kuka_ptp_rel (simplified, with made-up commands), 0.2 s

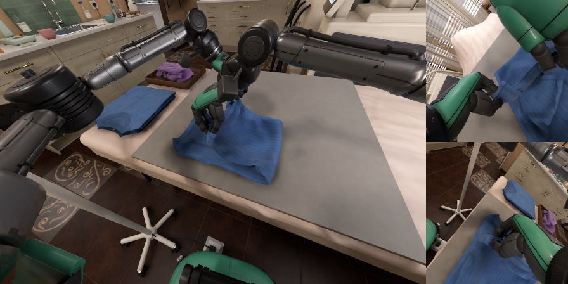R joints 106 19 -82 97 95 -66 -3, 458 114 915, -2 -8 -100, 15 99 -8, 4, tips 16 41 123, 21 58 125, 4 61 124, -12 56 122, -27 57 109. L joints 103 33 -79 70 114 -73 -69, 631 86 916, 20 -3 -98, 15 99 0, 2, tips 15 -41 122, 20 -58 124, 4 -59 125, -12 -55 122, -28 -56 109. Torso joints 152. Base. Head 15 35. Camera 191 23 1186, 62 21 -75, 25 -97 -6

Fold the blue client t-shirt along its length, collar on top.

R: PTP_REL {A1 -0.50, A2 -4.13, A3 -2.11, A4 -3.91, A5 -1.27, A6 1.42, A7 0.03}
R: GRIP(0.0)
L: PTP_REL {A1 -1.44, A2 1.71, A3 -0.74, A4 -1.26, A5 1.54, A6 0.21, A7 -3.66}
L: GRIP(0.0)
